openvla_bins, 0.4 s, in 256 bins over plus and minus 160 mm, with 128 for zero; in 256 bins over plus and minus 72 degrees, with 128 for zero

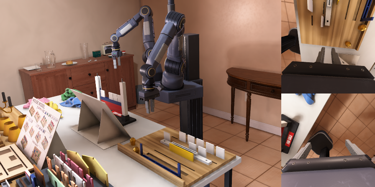R -188 -228 2292, 7 95 29, 19 -30 94, 110. L 54 94 1559, 7 95 29, -77 24 -60, 20. Base. Camera 737, -7 -95 -29

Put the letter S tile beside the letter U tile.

128 128 128 128 128 128 255 189 149 84 129 129 129 46 128 128 128
